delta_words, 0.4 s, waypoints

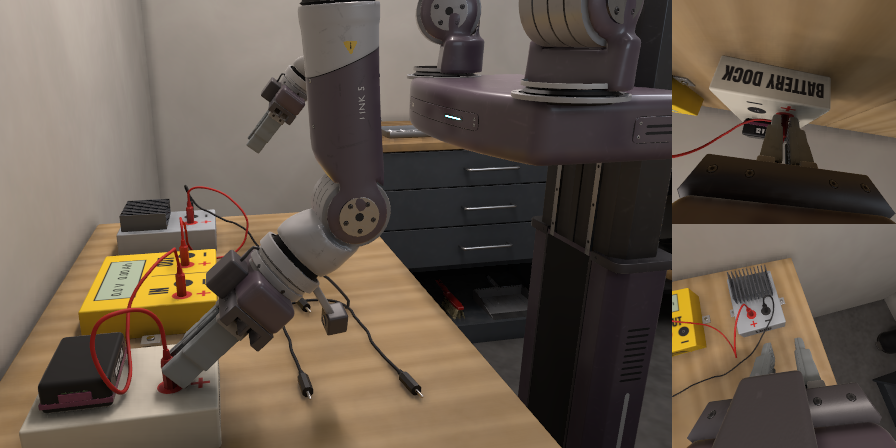R -152 179 1085, -62 78 8, -7 -15 99, 31. L -150 297 486, -73 67 -16, 21 0 -98, 11. Base. Camera 1215, 0 30 95, 100 0 0

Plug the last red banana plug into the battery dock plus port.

R away 1 L right 0 tipaway 1 close 11 B500500500
